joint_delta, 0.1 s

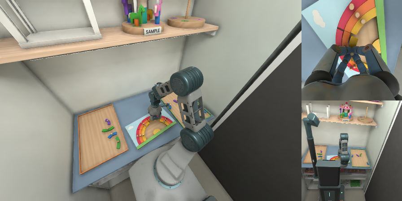R joints 74 -83 24 123 0 33 -113, 426 -112 73, 0 0 -100, -52 85 0, 7, tips 0 -11 157, 13 0 157, 0 15 158, -13 0 157. Torso joints 576. Base. Camera 11 128 789, 62 -30 -73, -44 -90 0

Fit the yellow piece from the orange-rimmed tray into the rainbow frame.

R502503518503495476497493t500510495i486500492m498483491r516500491 B500500500
